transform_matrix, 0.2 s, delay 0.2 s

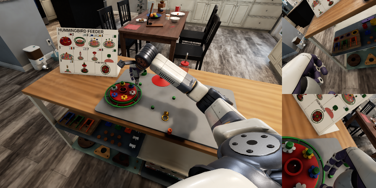R 619 -328 104, 1 0 -100, 98 -20 1, 26, tips 15 27 124, 24 68 125, 6 68 125, -10 42 59, -22 41 54. L 451 341 75, 8 -4 -100, -90 42 -9, 23, tips 17 -20 106, 16 -73 108, 6 -44 74, -10 -40 66, -21 -39 59. Base. Head -33 44. Camera 120 -43 546, 61 -39 -69, -54 -84 0
right matrix: 0.198 0.980 0.006 0.619 0.980 -0.198 -0.003 -0.328 -0.002 0.006 -1.000 0.104; gripper: 0.026; thumb: 0.015 0.027 0.124; index: 0.024 0.068 0.125; middle: 0.006 0.068 0.125; ring: -0.010 0.042 0.059; little: -0.022 0.041 0.054
left matrix: -0.422 -0.903 0.080 0.451 -0.906 0.421 -0.039 0.341 0.002 -0.089 -0.996 0.075; gripper: 0.023; thumb: 0.017 -0.020 0.106; index: 0.016 -0.073 0.108; middle: 0.006 -0.044 0.074; ring: -0.010 -0.040 0.066; little: -0.021 -0.039 0.059
base: 0.000 0.000 0.000
head: -0.573 0.761

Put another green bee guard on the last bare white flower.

right matrix: 0.419 0.908 0.004 0.530 0.908 -0.419 0.002 -0.415 0.003 0.003 -1.000 0.106; gripper: 0.027; thumb: 0.015 0.026 0.124; ring: -0.010 0.040 0.065; little: -0.022 0.040 0.058
left matrix: -0.422 -0.903 0.081 0.450 -0.906 0.421 -0.038 0.341 0.000 -0.089 -0.996 0.076
